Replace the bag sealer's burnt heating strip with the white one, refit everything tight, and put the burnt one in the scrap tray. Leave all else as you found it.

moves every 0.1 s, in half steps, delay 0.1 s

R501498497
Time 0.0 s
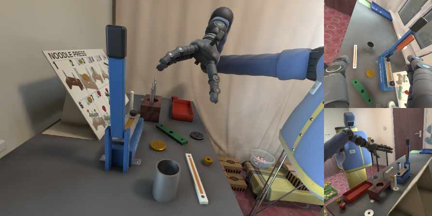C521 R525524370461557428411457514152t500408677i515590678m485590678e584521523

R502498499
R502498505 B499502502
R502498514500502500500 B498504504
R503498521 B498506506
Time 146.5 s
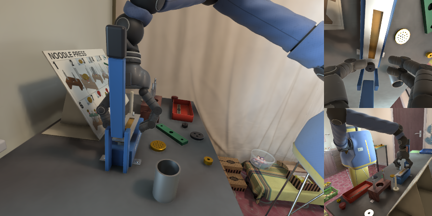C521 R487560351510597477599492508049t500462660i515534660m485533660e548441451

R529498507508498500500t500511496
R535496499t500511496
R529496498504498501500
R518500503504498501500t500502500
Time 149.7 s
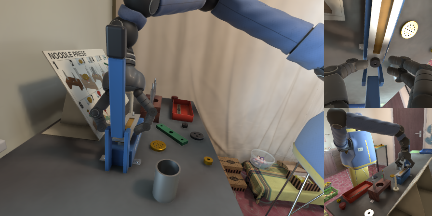C521 R485560344511592463599492510046t500465658i515534660m485533660e547451458

R518496497500500500500e505502509
R511498501e504490501
hold
hold
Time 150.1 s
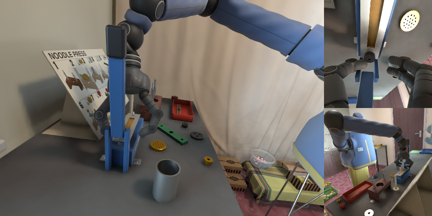C521 R488560343511591461599492510048t500463659i515534660m485533660e548450459

hold
R498498509506500500500
R496498516513500501500t500503500
R498498521515502500500
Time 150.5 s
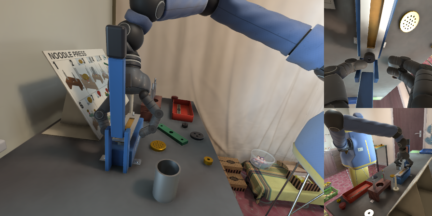C521 R488560344511592463599492511048t500463659i515534660m485533660e547448456

R501500525515502500500t500504499
R506500528517502502500t500506498
R513500525517502502500
R520498521516500500500t500507498
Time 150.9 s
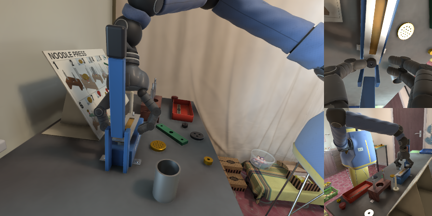C521 R487560349510596473599492509050t500461660i515534660m485533660e548443452

R528500517515500500500t500509497
R533500505t500510497
R532498497t500509497
R521498502504498499500t500504499
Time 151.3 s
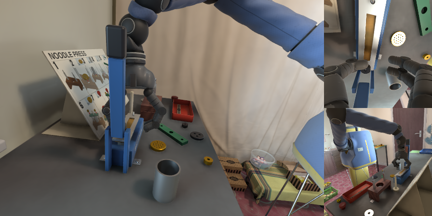C521 R491560353510598480599492507045t500466658i515534660m485533660e549440451

R506500507506498500500
R481500505t500497501
R458498497500500500500t500495502
R452498476487500497500e485526498
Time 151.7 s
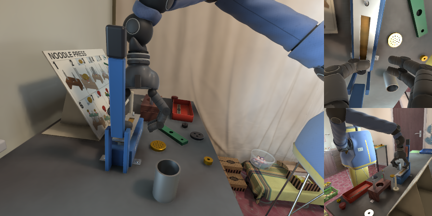C521 R491560354510598483599492508042t500469657i515534660m485533660e548439449

R463498454472500497500t500497501e488550526
R491500444465500499500e496570555
R517498448465502499500e505570565
R525498470
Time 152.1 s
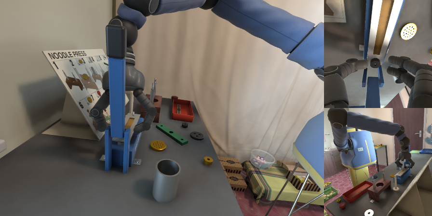C521 R485560344511593465599492510046t500465659i515534660m485533660e547450457

R522498496498500501500
R509496510509500502500
R498496517513500501500
R496498524515500500500t500502499
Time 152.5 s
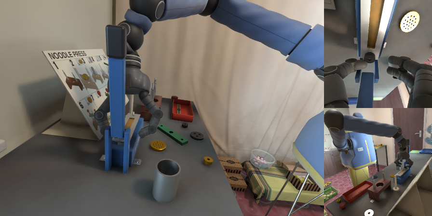C521 R488560343511592463599492510048t500463660i515534660m485533660e547448456

R501500527515500500500
R507500525517502502500t500505498
R513498523517502502500t500506498
R518498520515500500500t500507498
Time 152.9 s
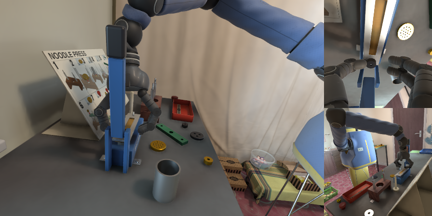C521 R487560349510596473599492509051t500460660i515534660m485533660e548443452

R525498516513500501500
R533500507508500500500t500510497
R533500499t500510497
R523498502504498499500t500507498
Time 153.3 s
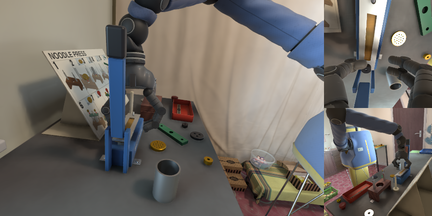C521 R492560353510597480599492507046t500465658i515534660m485533660e549440452

R508498506506498500500
R476498504t500498501
R454498498t500495502e483500469
R464500496
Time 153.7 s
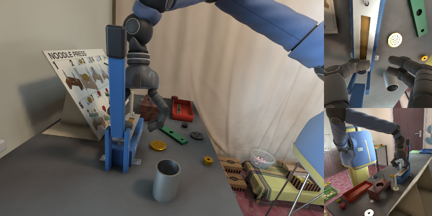C521 R492560354510598482599492508041t500470657i515534660m485534660e549439450

R487498497
hold
Rt500499500
hold
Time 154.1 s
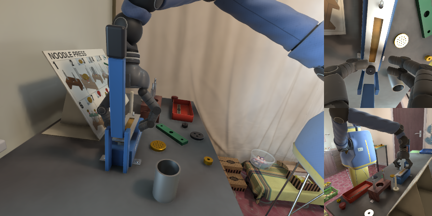C521 R487560354510598483599491508046t500465659i515534660m485534660e547439448

hold
R489498474485500498500
R480500451468500498500
R497502443462500498500
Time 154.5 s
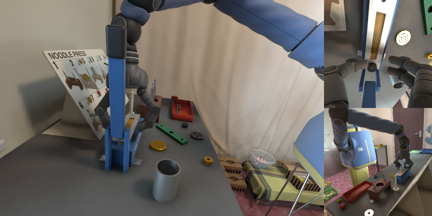C521 R484560349511596473599491509046t500465659i515534660m485534660e546444451

R519500449466500497500
R526496472481500499500
R520496497498500501500
R508496512509500502500
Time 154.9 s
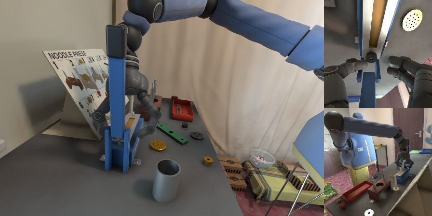C521 R488560343511591460599492510047t500464659i515534660m485534660e548452459

R498500517515500500500
R496500522516500500500t500502499
R501498525515502500500t500504499
R506498528515502502500e502470479
